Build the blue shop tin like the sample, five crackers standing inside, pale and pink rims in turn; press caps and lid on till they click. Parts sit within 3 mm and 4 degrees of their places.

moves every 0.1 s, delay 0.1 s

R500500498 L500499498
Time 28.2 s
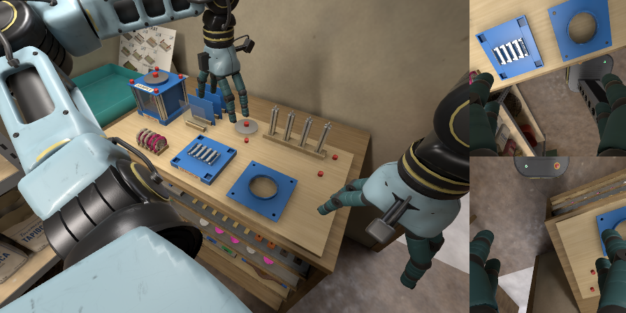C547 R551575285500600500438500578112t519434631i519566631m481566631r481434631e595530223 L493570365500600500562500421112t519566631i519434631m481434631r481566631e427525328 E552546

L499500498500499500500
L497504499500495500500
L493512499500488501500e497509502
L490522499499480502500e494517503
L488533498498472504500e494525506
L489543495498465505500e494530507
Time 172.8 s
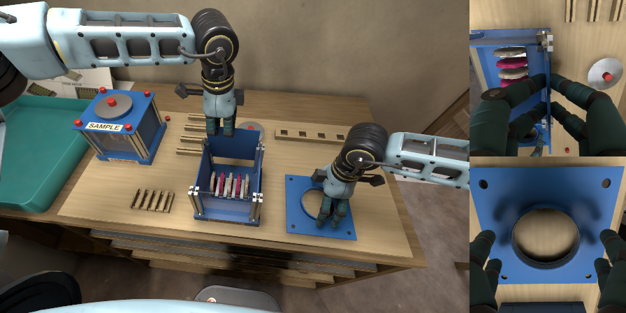C554 R559629312500600500489500401112t519436631i519564631m481564631r481436631e617550267 L494596341503600505515495599000t519506630i519493630m481495631r481507630e422531308 E507554

L499533499
L499520499
Lm500531478
hold
hold
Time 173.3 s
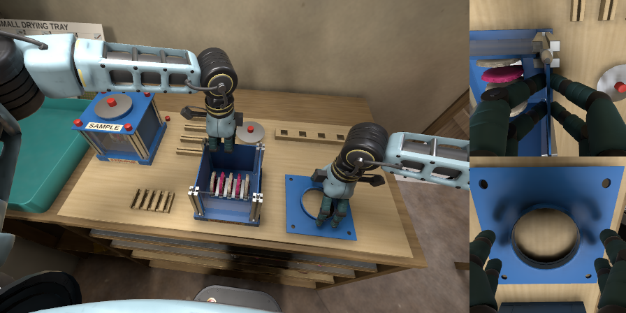C554 R559629311500600500489500401112t519436631i519564631m481564631r481436631e617550267 L494609340503600505515495599000t519506630i519493630m481495631r481507630e423537309 E507554

hold
hold
R498506501 Lt500491496i500515492m500517490r500485492
R497512502 Lt500499500i500499500m500500501r500499500
R497517502 L499500499t500502500i500498500m500498500r500502500
R498518501 Lt500504500i500496500m500496500r500504500
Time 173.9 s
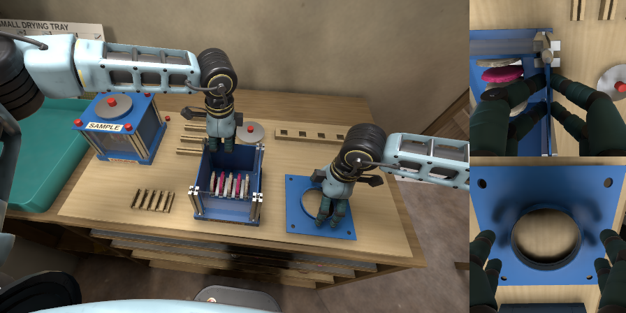C554 R559631312500600500489500401112t519436631i519564631m481564631r481436631e616551268 L494609341503600505515495599000t519507630i519492630m481494631r481508631e423537310 E507554

R499513500 L499500499t500511500i500490500m500488499r500510500
L499499499t500515500i500485500m500484499r500514500
L499497498t500510500i500490500m500488499r500510500
L499494498i500495500m500494500r500505500
L499486498e502491499
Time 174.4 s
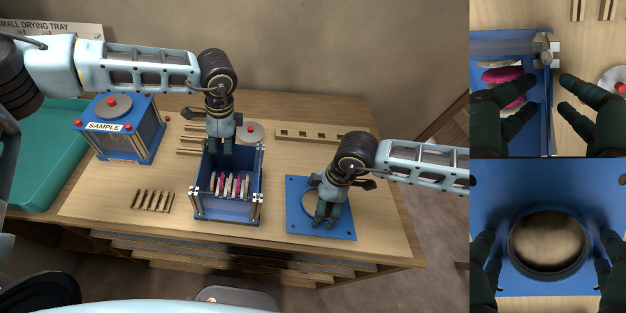C554 R559636312500600500489500401112t519436631i519564631m481564631r481436631e616553269 L494609340503600505515495599026t519521630i519479631m481479631r481521631e423537309 E507554

L497475498t500500501
L487461496
L472453492
L451458487499499501500
L433469482498499501500
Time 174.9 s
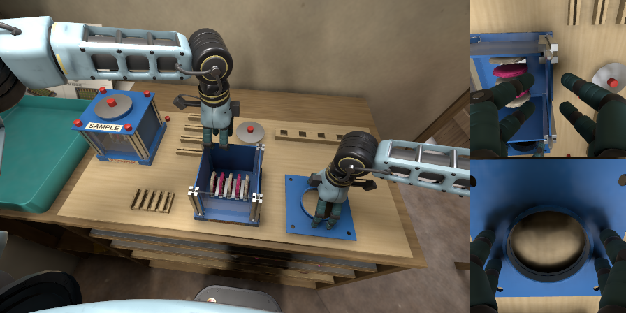C554 R559636312500600500489500401112t519436631i519564631m481564631r481436631e615553269 L491599339503600505515494599027t519522631i519478631m481478631r481522631e419531307 E507554

L421480479
L416486478498500501500
L415490477498500502500
L416491477497499502500
L419491478497499503500
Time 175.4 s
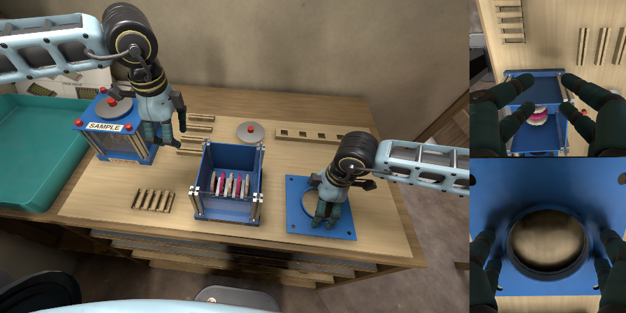C554 R559636312500600500489500401112t519436631i519564631m481564631r481436631e616553269 L461590332503600504514496599027t519522631i519478631m481478631r481522631e394533291 E507554

L426492479
R500500499 L439493482
L454495486
L472497491
hold
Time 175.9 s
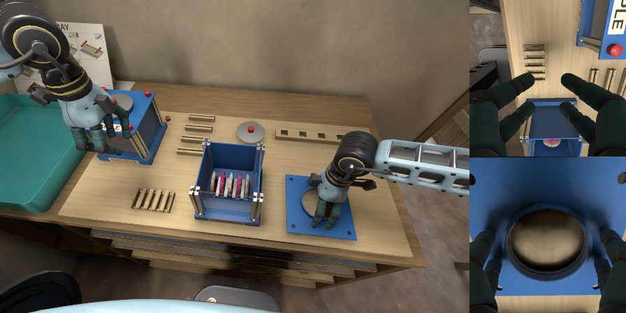C554 R559636313500600500489500401112t519436631i519564631m481564631r481436631e616553269 L434587325501600502514498599027t519522631i519478631m481478631r481522631e380542271 E507554

L496500498499500501500
hold
hold
hold
hold
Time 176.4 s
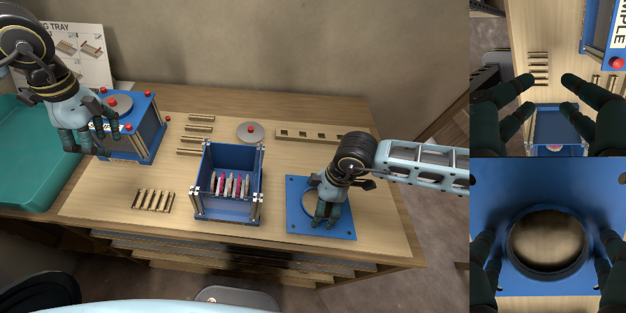C554 R559636312500600500489500401112t519436631i519564631m481564631r481436631e616553269 L430586324500600501514499599027t519522631i519478631m481478631r481522631e378543268 E507554

hold
R501500499 L501499499
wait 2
R501500498t500511500i500488500m500488500r500512500
R502500498501501500500
Rt500510500i500489500m500489500r500511500
Rt500501500i500497500m500497500r500502500
Rt500511502i500482502m500482502r500518502
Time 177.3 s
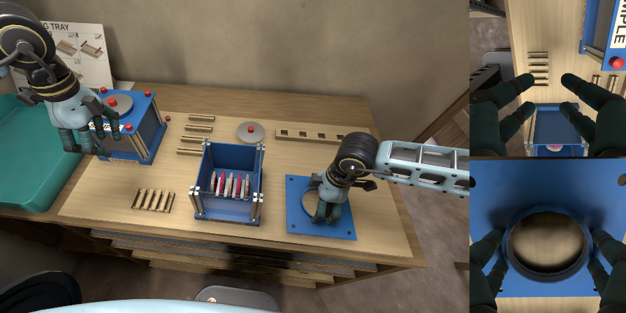C554 R559636312500600500488500401091t519446631i519553631m481553631r481446631e616553268 L430586324500600501514499599027t519522631i519478631m481478631r481522631e378543269 E507554

Rt500523501i500464499m500464499r500536499
R500500499t500530499i500455495m500455495r500545495
R500499499
R500490499r500544494
R500477499
R499458499
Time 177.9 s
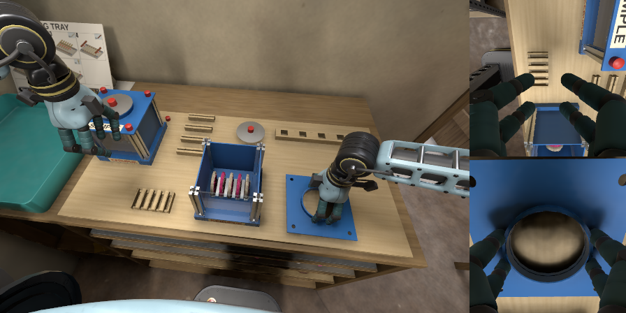C554 R560635312500600500488500401086t519449632i519551632m481551632r481449632e616553268 L430586324500600501514499599027t519522631i519478631m481478631r481522631e378543269 E507554

R497443500
R491431500
R482425502
R469427504e484471519
R456432506e475471529
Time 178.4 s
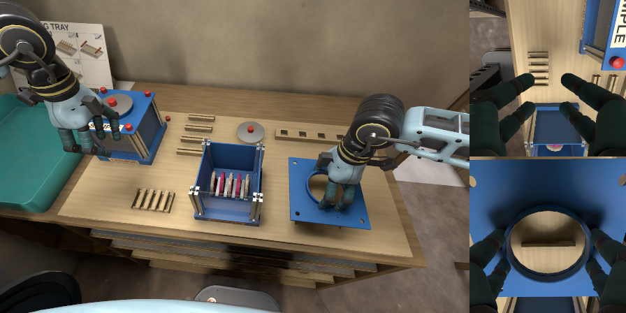C554 R556611313500600501487501401086t519449632i519551632m481551632r481449632e617546267 L430586324500600501514499599027t519522631i519478631m481478631r481522631e378543269 E507554

R443444508e463473539
R432454510e452475544
R425467511e444479545
R421476511
R419482510
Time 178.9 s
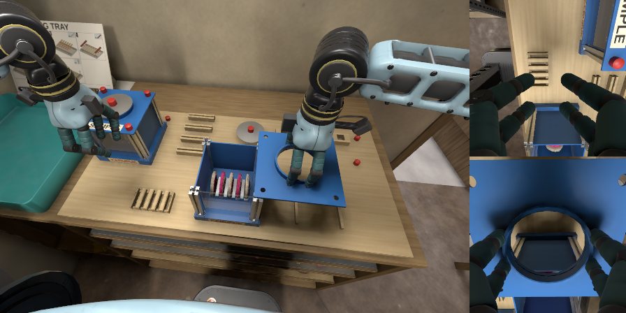C554 R532590317501600500488500401086t519449632i519551632m481551632r481449632e603535281 L430586324500600501514499599027t519522631i519478631m481478631r481522631e379543269 E507554

R420486510
R426496509
R436508508 L501499498
R456519505
R475524503
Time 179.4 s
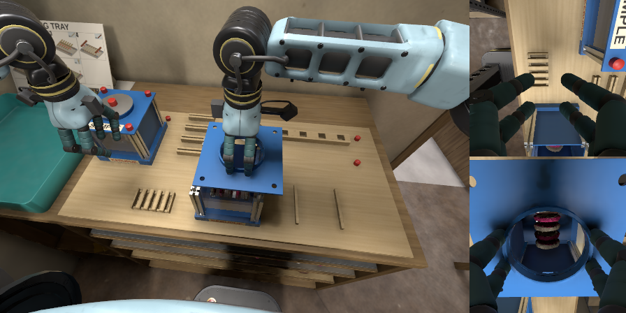C554 R502588321501600499488500401086t519449632i519551632m481551632r481449632e576532294 L430586324500600501514499599027t519522631i519478631m481478631r481522631e379543268 E507554

R491519501
hold
hold
hold
hold
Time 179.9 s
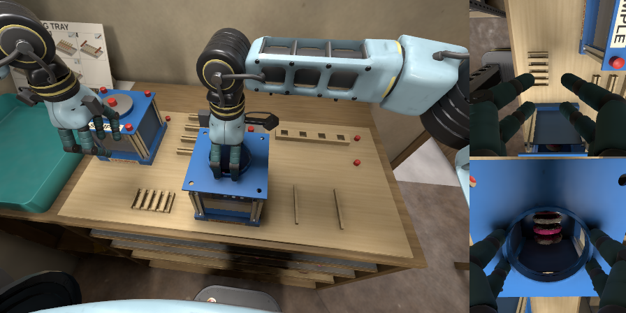C554 R497594322500600500488500401086t519449632i519551632m481551632r481449632e570535296 L430586324500600501514499599027t519522631i519478631m481478631r481522631e379543268 E507554

R500508499
R501515500501499500500
R501521499
R501521499
R501514499
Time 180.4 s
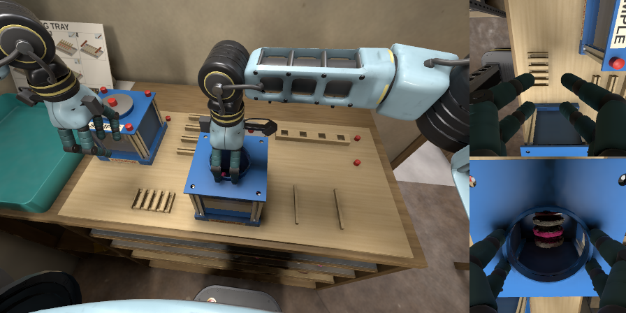C554 R497599322500600501488501401086t519449632i519551632m481551632r481449632e570537296 L430586324500600501514499599027t519522631i519478631m481478631r481522631e379543268 E507554

R501507498
hold
R501501498500500500500
R501501499
hold
hold
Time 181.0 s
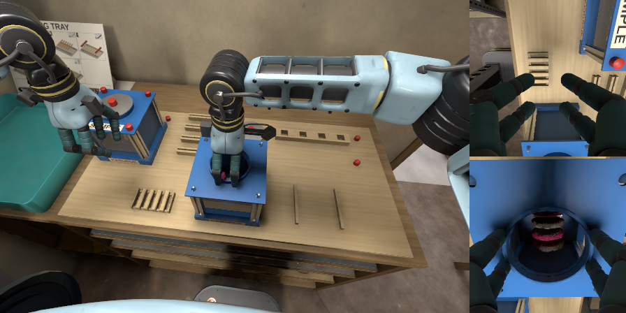C554 R497602322500600500489500401086t519449632i519551632m481551632r481449632e570539297 L430586324500600501514499599027t519522631i519478631m481478631r481522631e379543269 E507554

Rt500514500i500477500m500477500r500523500
Rt500499500i500499500m500499500r500499500
Rt500498500i500502500m500502500r500498500
R501501499t500496500i500504500m500504500r500496500
Rt500491500i500510500m500510500r500491500
Rt499489500i500511500m500511500r500489500
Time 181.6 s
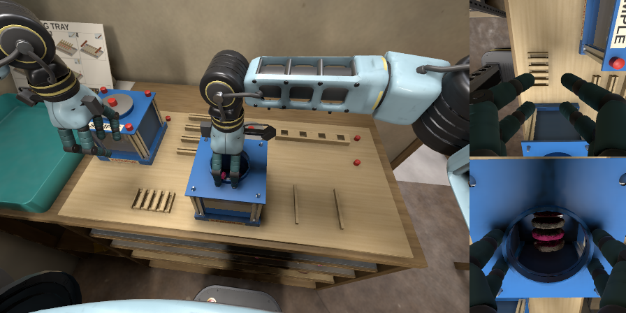C554 R497602322500600500489500401094t519445632i519555632m481555632r481445632e570539297 L430586324500600501514499599027t519522631i519478631m481478631r481522631e379543269 E507554

Rt499493500i500511499m500511499r500489499
Rt499496499i500507498m500508498r500492498
R501499498t500499499i500504498
R501497499t500505502i500492503m500492503r500508503
R501491499t500514504i500477506m500477506r500523506
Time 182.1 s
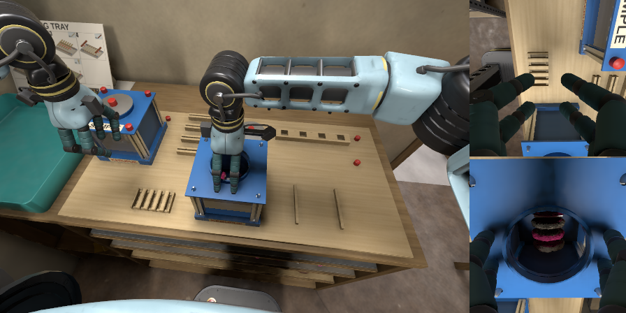C554 R498602322500600501489501401112t518435631i519567630m481568630r481432630e570539297 L430586324500600501514499599027t519522631i519478631m481478631r481522631e379543268 E507554

R501484499t500519504i500468506m500468506r500532506
R501479499m500475503r500525503
R501477499t500489496i500514495m500514495r500488495
R501480499t500486495i500516494m500517494r500485494
Rt500486495i500518493m500518493r500484494
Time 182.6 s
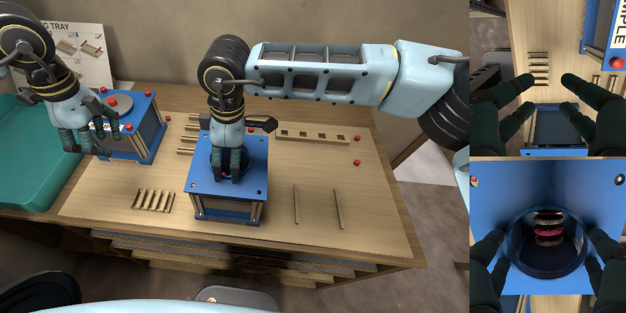C554 R498595322500600501489501401097t518442633i519556634m481556634r481444634e570536296 L430586324500600501514499599027t519522631i519478631m481478631r481522631e379543268 E507554

Rt500496499i500507498m500507498r500494498
Rt500501501i500500501m500499500r500500501
hold
Ri500497501r500502501
R501498499t500507500i500493500m500493500r500507500
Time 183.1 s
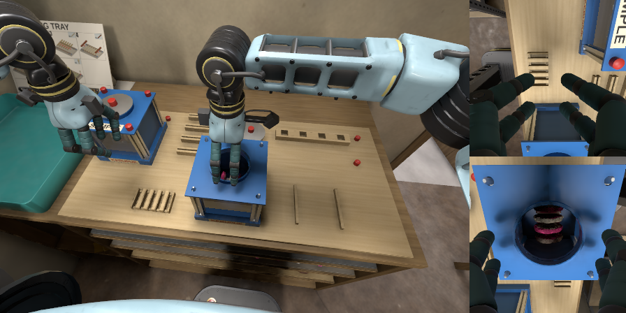C554 R498593322500600501489501401112t518435631i519566631m481565631r481435631e570535296 L430586324500600501514499599027t519522631i519478631m481478631r481522631e379543268 E507554

R504492502500502501500t500512500i500488500m500487500r500512500
R509485508500504501500t500512500i500488500m500487500r500511500
R520485522500509502500t500512500i500489500m500487500r500511500
R531488535501515503500t500512500i500489500m500487500r500511500
R542492548501520504500t500512500i500489500m500487500r500511500
